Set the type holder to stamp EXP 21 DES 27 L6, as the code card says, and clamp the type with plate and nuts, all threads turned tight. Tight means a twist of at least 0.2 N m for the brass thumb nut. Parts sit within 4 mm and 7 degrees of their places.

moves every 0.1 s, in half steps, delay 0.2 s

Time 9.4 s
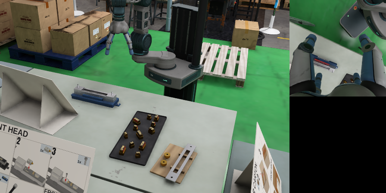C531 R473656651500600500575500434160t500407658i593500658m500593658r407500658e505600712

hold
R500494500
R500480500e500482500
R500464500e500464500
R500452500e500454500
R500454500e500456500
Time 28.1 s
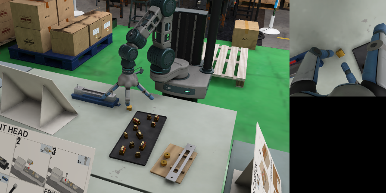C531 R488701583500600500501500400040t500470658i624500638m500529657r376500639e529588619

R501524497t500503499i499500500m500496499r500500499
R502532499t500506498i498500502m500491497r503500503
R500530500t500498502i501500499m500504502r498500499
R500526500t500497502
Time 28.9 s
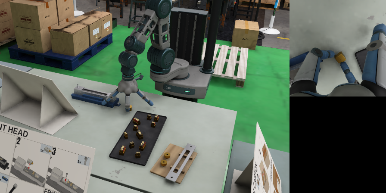C531 R488710583500600500501500400034t500473658i623500639m500526657r376500638e522589613

R500502500
hold
Rt500505500m500495500
hold
Rt500506500m500495500
Rt500506500m500495500
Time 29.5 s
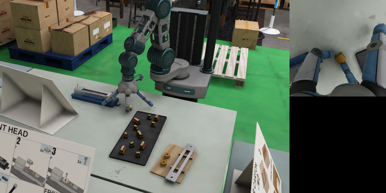C531 R488711583500600500501500400031t500475658i624500639m500525658r376500638e521589612

Rt500506500m500495500
Rt500503500m500495500
Rt500503498m500495497
Rt500506496i498500502m500491495r503500503
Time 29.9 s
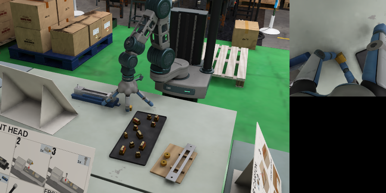C531 R488711583500600500501500400022t500481658i624500639m500521658r376500638e522589612

R500500500t500509495i494500506m500487493r507500506
R500482500t500508496i493500506m500488494r507500506
R500460500i492500506r507500506
R499438503500502500500i493500506r507500505
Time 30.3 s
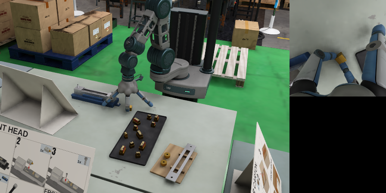C531 R488710583500600500501500400020t500481657i620500642m500520657r380500642e522589612

R498428504500508500500i493500505r507500505
R492432510500524500500i493500505r507500505
R488444518500540500500r507500505
R475460535499558498500i495500503m500488494r507500504
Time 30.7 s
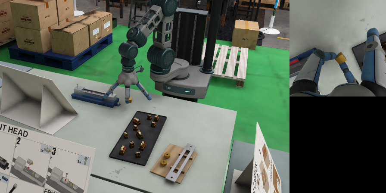C531 R487697584499600500496500400019t500481657i612500648m500520657r388500648e530588620

R464474552501574497500t500507497r504500502
R458490563502586499500
R457506566500594500500i496500502r504500502
R456516569500598500500
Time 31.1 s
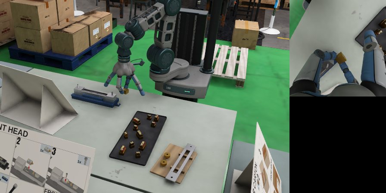C531 R481689592500600500451500413019t500481657i606500652m500520657r395500652e535589624

R455522567500598500500i496500502r505500503
R462534558500592500500i496500502r504500502
R468544550501582502500
R479550533501566502500i497500501
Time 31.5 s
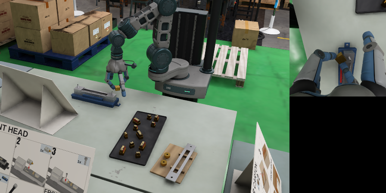C531 R472693607500600499405500469019t500481657i602500654m500520657r399500655e531588623

R489552519501550502500
R495546508500530500500i497500501r501500500
R499536503500514500500e470506484
R501520502501506502500
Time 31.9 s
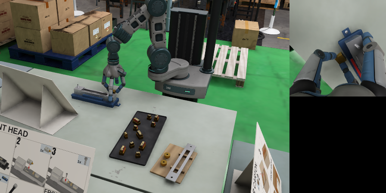C531 R468705613500600500401500515019t500481657i601500654m500520657r401500656e520589621

R504508502i494500503
hold
hold
R501502497t500506497i494500503m500489495
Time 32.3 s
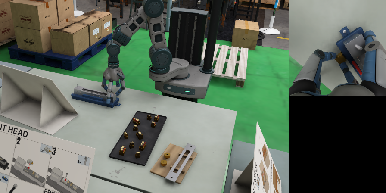C531 R467708613499600499402500520019t500481657i606500651m500520657r402500656e516589619

R498500494t500505498m500490496
R498498494i495500503m500491496
R498494494t500505498i496500502m500492496r499500500
R497492492t500505498i497500502m500493497r498500499
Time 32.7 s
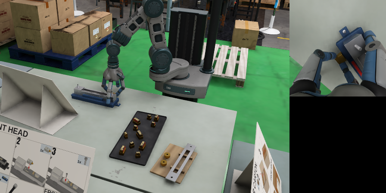C531 R467708613500600499402500520020t500481657i605500651m500520657r402500656e516589619

R499492491t500504498r497500498
R499490491i500500501m500494497r496500498
R499490491i501500500r496500498
R499492491i502500499r496500498
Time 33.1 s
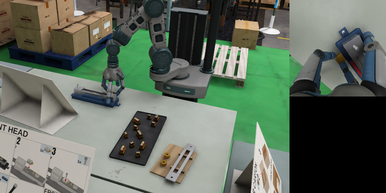C531 R467707612500600500402500520020t500481657i602500653m500520657r400500654e517589619

R498492489i502500499
R498494489r497500499
R498494489t500503499i502500499r498500499
R498496489
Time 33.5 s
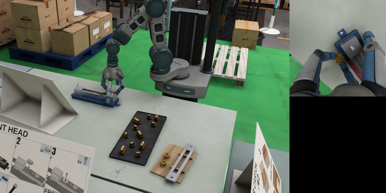C531 R467705611499600500402499520020t500481657i604500653m500520657r396500652e518589618

R498498489
R499498491
R499498491
R499498491
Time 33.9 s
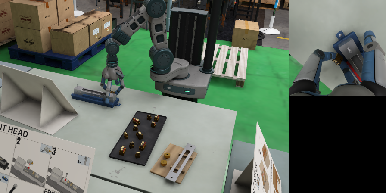C531 R466704609499600500402499519020t500481657i605500652m500520657r395500652e518589618

R499500491
R497500488i501500499m500495498r499500499
R498500487
R502498499
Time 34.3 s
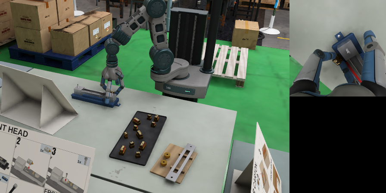C531 R466704608500600500402500520020t500480657i605500652m500519657r395500652e518589617

R506496513
R511498528
R515502538
R513506535e508500502
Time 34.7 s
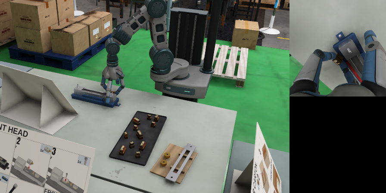C531 R467703609499600500402499519020t500480657i606500651m500520657r394500651e519589618

R510508527e506502494
R508510519e500502496
R508516516e492504498
R508518512e488504496
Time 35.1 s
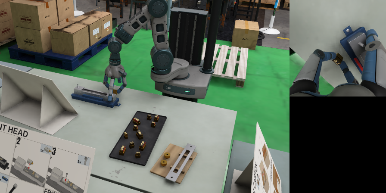C531 R469705615499600499402499519020t500480657i611500648m500520657r394500651e521589619

R504516507t500504498i494500504e487504494
R505512504i494500504e490504495
Re494504494
Ri495500504
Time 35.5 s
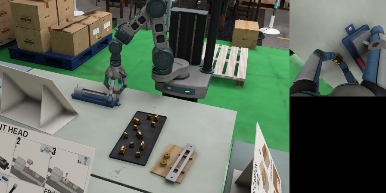C531 R470707617499600498402499519020t500481657i619500642m500520657r394500651e520589618

Ri495500504
Rt500503499i497500503m500496498
Rt500501500i498500502m500499500
Rt500499500i499500501m500501500
R503504501t500497500i498500501m500503500
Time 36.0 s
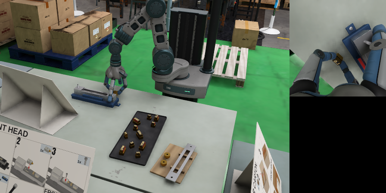C531 R470708617499600498402500520020t500481657i622500639m500520657r394500651e520589618

Rt500495500m500505500
Rt500490500i498500502m500509500r491500495
Rm500507500r489500493
Rr488500491
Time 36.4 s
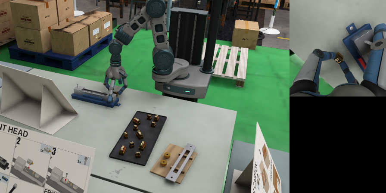C531 R470708617499600499402499519026t500478657i623500638m500523657r394500651e519589618

Ri498500502r491500493
Ri498500502
R503500501r495500496
R503488501i498500502
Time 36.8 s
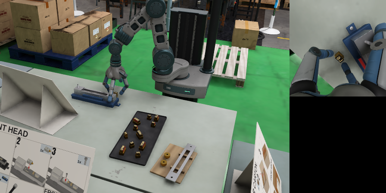C531 R470708617499600499402499519041t500470657i625500637m500530657r381500643e519589618

R502474499
R500464500i498500502e531498492
R500466500i501500500
R500478500
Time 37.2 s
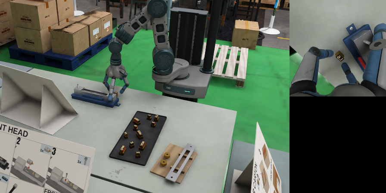C531 R470705617499600500402500519041t500470657i624500638m500530657r377500639e522589618

hold
hold
hold
hold
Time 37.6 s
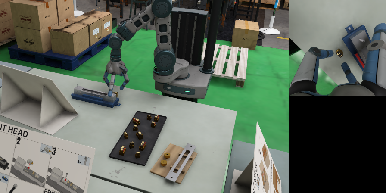C531 R470700617499600500402499519042t500470657i625500638m500530657r376500639e526589617

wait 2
R500476500500498500500t500504500m500495500
R500454500500494500500
R500458500500478500500t500504500
R499476498502460499500m500498499
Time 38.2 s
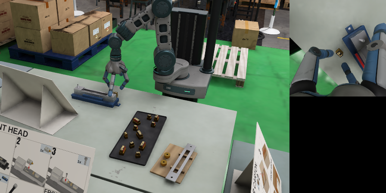C531 R470698617499600500402499518040t500470657i625500638m500529657r376500639e528588617

R496486498501444497500t500505498i498500502m500491497r501500501
R496488498501434497500t500502499i499500501m500497499r500500499
R497500499500428500500t500505498i497500502m500491497r502500502
R498512497500426500500t500497501i501500499m500503501r499500499
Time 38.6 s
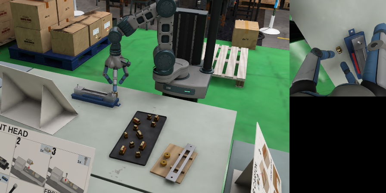C531 R470692617500600500400500490030t500475657i624500638m500524656r376500639e532588617

R498518497500424500500t500501500i499500501m500497499r501500501
R497520499500424500500t500498502i502500498m500506503r499500499
R498520501500426500500i501500499m500504502
R499520498502428499500
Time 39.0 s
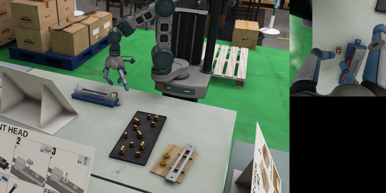C531 R469693617500600500421500439025t500476656i623500639m500520655r377500639e530588619

R499518498501436502500
R500518500500446500500e489502498
R500522500500466500500e486502493
R500524500500484500500e483502492
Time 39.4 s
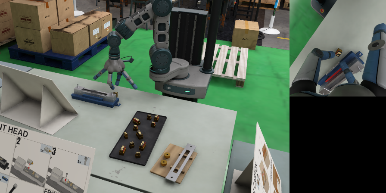C531 R469698617500600500464500407029t500476658i624500638m500524657r376500638e526588621

R500514500500494500500e491500497
hold
hold
hold
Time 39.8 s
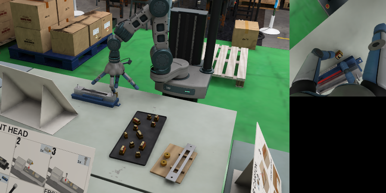C531 R469702617500600500480500402029t500476658i624500638m500524657r376500638e523589619

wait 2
R502510496t500502499m500498499
R503520493t500506497i497500503m500491496r503500503
R502526496t500502499i500500501m500497499r501500500
R502526499t500505498i496500504m500492497r504500503e482504490
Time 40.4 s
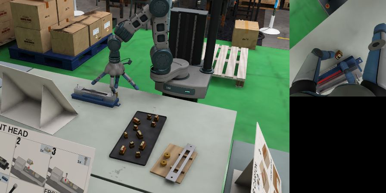C531 R469702616500600500480500402029t500476657i624500638m500524657r376500638e523589619

R500520500t500508496i495500504m500488494r505500504e487504487
R499512498t500510496i493500506m500486493r507500506e492504491
R500506500i493500505m500489494r507500505
Ri493500505m500491496r507500505
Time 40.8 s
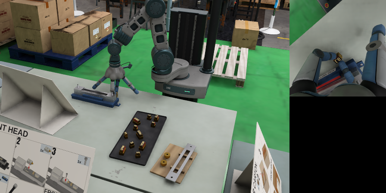C531 R470708616500600500480500402013t500483654i621500641m500515654r380500642e519590617

Ri493500505r507500505
Ri493500505r507500505
Rt500506497i493500505r507500505
Ri493500504m500490495r507500504
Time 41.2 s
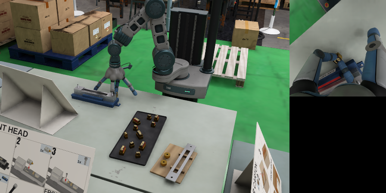C531 R470708616500600500480500402010t500484654i612500647m500513653r388500648e518590617

R500498500
R500470500
R497438499i496500502r504500502e551492493
R492414491500504500500t500507497i495500502r504500502
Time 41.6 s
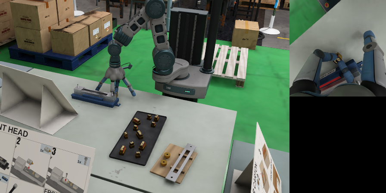C531 R470708616500600500480500402010t500484654i604500653m500513653r396500653e519590617

R483410478500510500500
R466434462500516500500i496500502r503500501
R456462450500518500500
R453486447499514498500
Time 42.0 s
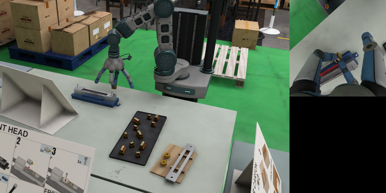C531 R468692613499600500477500403010t500484654i599500655m500513654r400500655e529588616

R461502454499512498500
R472514468
R481518479
R491512489499500503500
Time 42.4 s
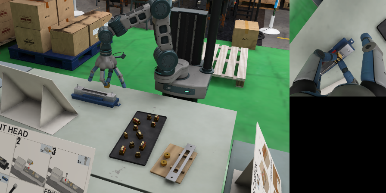C531 R459687603501600500466501406010t500484654i597500656m500513654r402500655e522590613

hold
hold
hold
hold
